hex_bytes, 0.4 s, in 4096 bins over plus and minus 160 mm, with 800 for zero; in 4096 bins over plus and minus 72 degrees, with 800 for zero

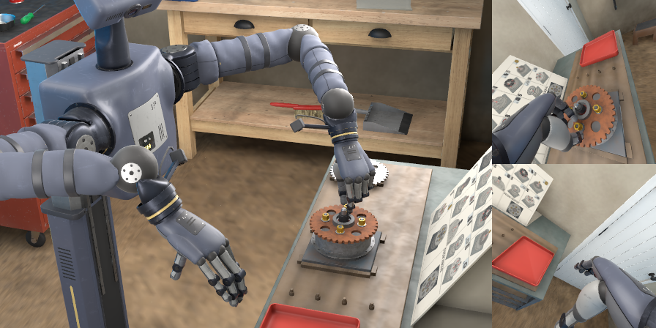R -89 720 933, 0 100 0, 91 0 -42, 96, tips 15 -12 123, 21 106 124, 4 106 125, -13 107 122, -28 104 102. L 193 853 1371, 0 100 1, -27 -1 96, 9, tips 15 -29 125, 15 -64 126, 6 -43 73, -10 -41 65, -21 -39 57. Base. Camera 1826, -2 48 88, 100 4 0

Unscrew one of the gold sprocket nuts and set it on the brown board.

8008008008008008000008008008008008008008008008008008008008008008007FC7FC7FD7FD800BD7E6C80080080080080080080280380C80080C8147FB801814800800800
